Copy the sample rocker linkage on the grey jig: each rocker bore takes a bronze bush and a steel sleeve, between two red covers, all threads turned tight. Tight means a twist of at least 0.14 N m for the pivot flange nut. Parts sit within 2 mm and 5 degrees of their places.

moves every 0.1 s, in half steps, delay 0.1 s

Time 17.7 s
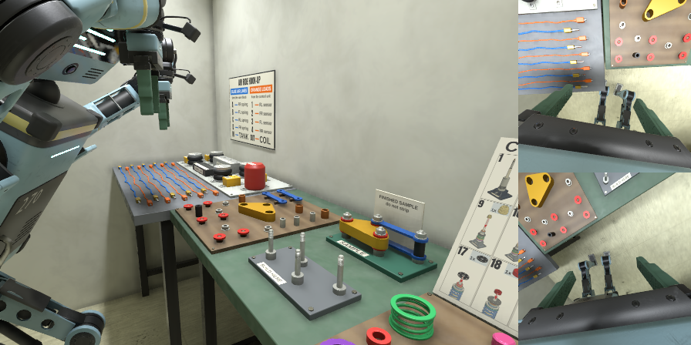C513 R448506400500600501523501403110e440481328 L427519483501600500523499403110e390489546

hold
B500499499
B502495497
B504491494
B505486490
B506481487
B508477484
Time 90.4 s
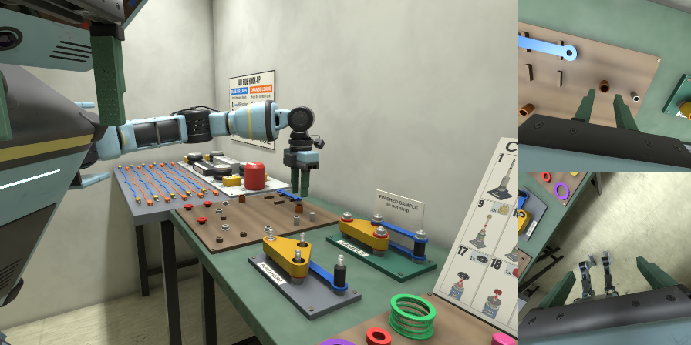C513 R466506306500600500492501400110e436481240 L527567468500600499548499413034e451518479

L500504500
hold
hold
L500508500
L500518500
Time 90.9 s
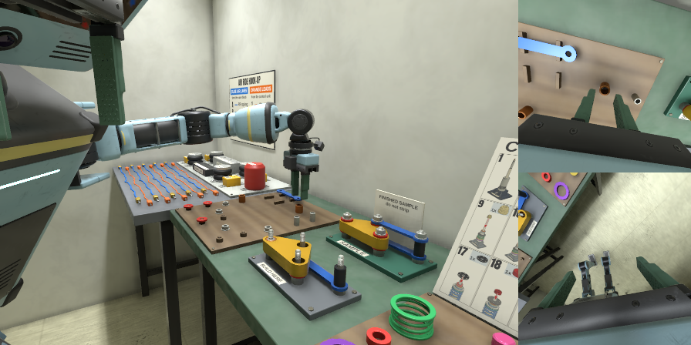C513 R466506306500600501492501400110e436481240 L527569468500600499549499413034e451519479

L500528500
L500532498
L500524498
L500512500
hold
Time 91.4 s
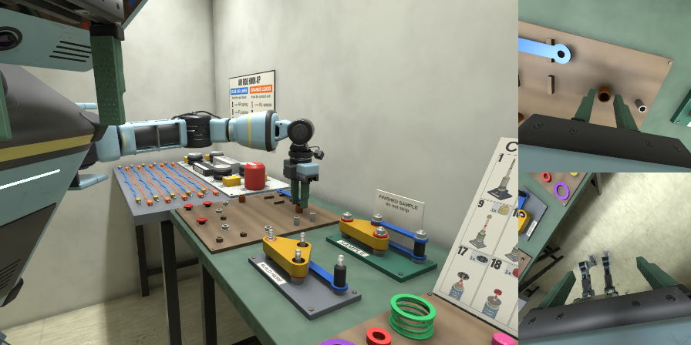C513 R466506306500600500492501400110e436481240 L527575468500600499549499413034e451521479

hold
L500500500500500500466
hold
hold
hold
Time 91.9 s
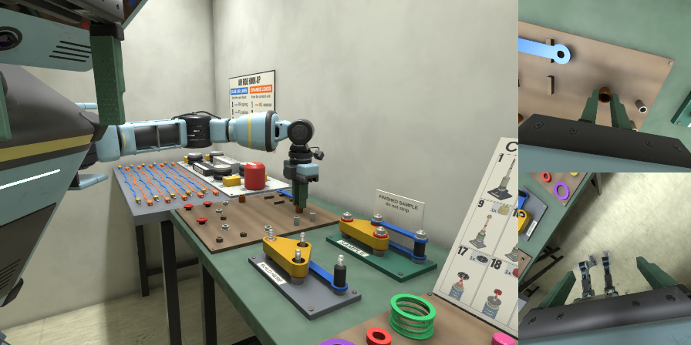C513 R466506306500600500492501400110e436481240 L527575468500600499549499413022e451522479

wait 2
L500486500
L500470500
L501446492
L498428482
L495428461e503468494
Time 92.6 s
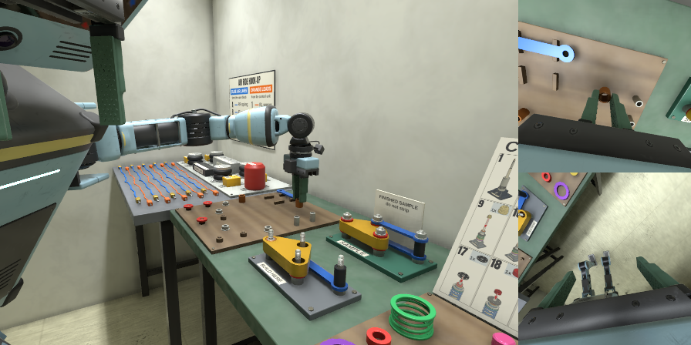C513 R466506306500600500492501400110e436481240 L527569468500600499549499413021e451519479

L493440439e507470491
L490462414e512484487
L488482402e516494484
L487494394e521496478
L489498392e521494474
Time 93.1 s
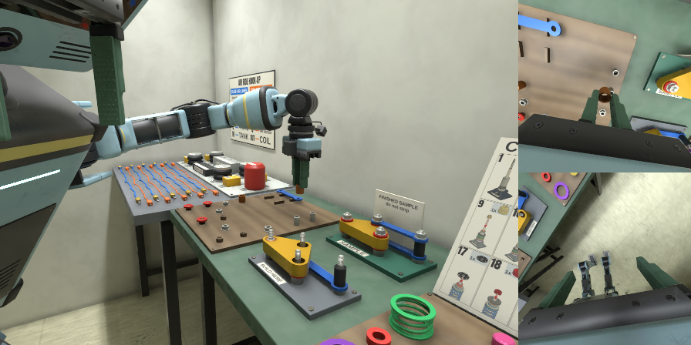C513 R466506306500600500492501400110e436481240 L525556449500600500549500413021e454514476

L487500390e528490467
L487500392
L487500394
L487500394
L487500392
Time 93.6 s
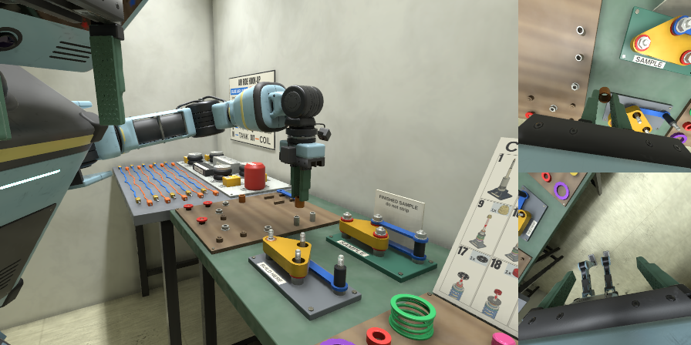C513 R466506306500600500492500400110e436481240 L521555420500600500549500413021e461512467

L489500394e535492444
L487500392e534490440
L487500394e532492435
L488502402e528494435
L490504414e523496440
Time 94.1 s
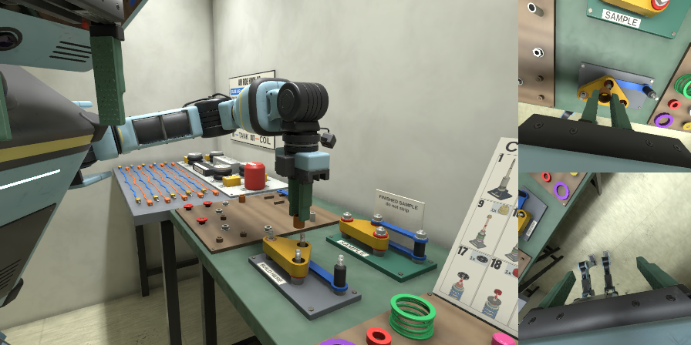C513 R466506306500600500492500400110e436481240 L518556390500600500548500413021e471511450

L493510439e515500458
L496514467
L499508488
L500504498
L500500500
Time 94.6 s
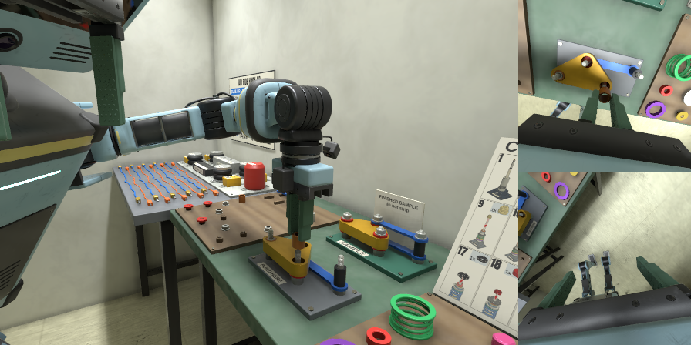C513 R466506306500600500492501400110e436481240 L516558376500600499549500413021e475511440

hold
hold
L500504502
L500508502500500498500
L500514500
L500518500
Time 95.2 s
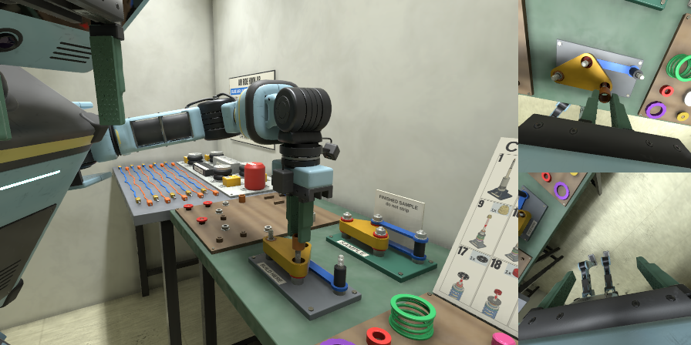C513 R466506306500600500492501400110e436481240 L516559376501600499549499413021e475511441

L500522500
L500520500
L500518500
L500516500
L500518500
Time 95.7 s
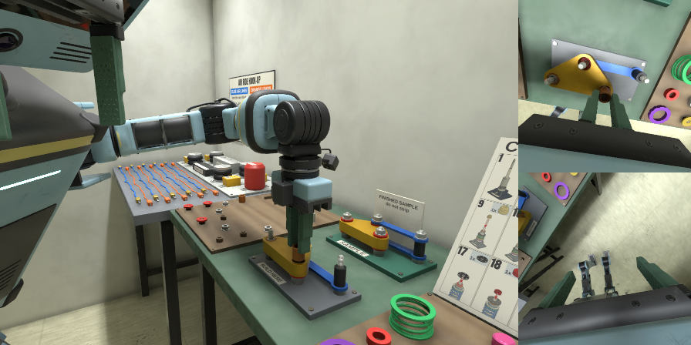C513 R466506306500600500492501400110e436481240 L516564376501600499549499413021e475514441

L498520500
L498516500
L500510500
L500506500
hold
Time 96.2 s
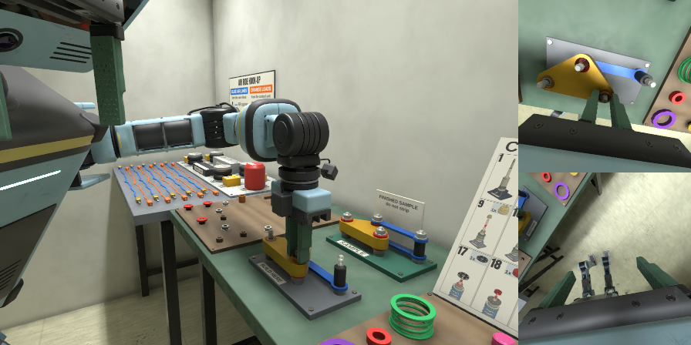C513 R466506306500600500492501400110e436481240 L516568376501600499549499413021e475516441

hold
hold
hold
L500500500500500500510
L500500500500500500509
hold
